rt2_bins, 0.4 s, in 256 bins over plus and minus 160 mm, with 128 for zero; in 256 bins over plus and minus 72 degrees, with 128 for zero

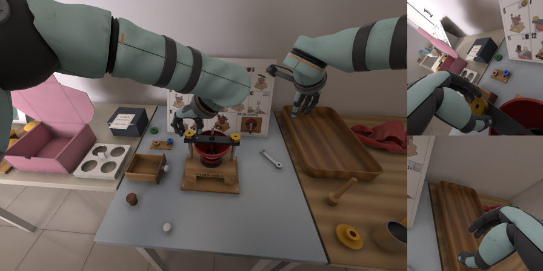R 601 -277 201, 0 0 -100, 54 -84 0, 34, tips 13 16 104, 20 63 105, 5 63 105. L 536 45 174, 1 1 -100, -41 -91 -1, 31, tips 13 -17 105, 20 -61 106, 5 -61 105. Base. Camera 182 1 500, 73 1 -68, 1 -100 0

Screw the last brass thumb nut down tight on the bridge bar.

0 128 128 128 128 128 128 146 128 128 128 128 128 128 128 128 128 128 128 128 128 128 128 228 128 123 127 128 133 127 128 131 128 128 128 128
